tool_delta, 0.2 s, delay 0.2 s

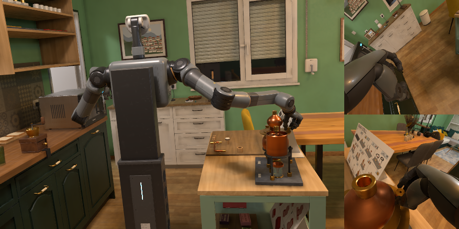R 596 458 1688, -15 91 39, 93 -1 37, 20, tips 16 28 124, 25 66 125, 6 64 124, -13 41 58. L -458 296 2175, 0 100 0, -22 0 -98, 17, tips 17 -23 108, 26 -69 109, 6 -44 75, -13 -40 67. Base. Camera 1464, -2 20 98, 100 8 0

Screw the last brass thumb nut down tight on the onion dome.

R504502499523488442505t500498500i500503500m500503500r500500500 L501500500500500500500t500501500i500500500m500500500r500500499 B500500500
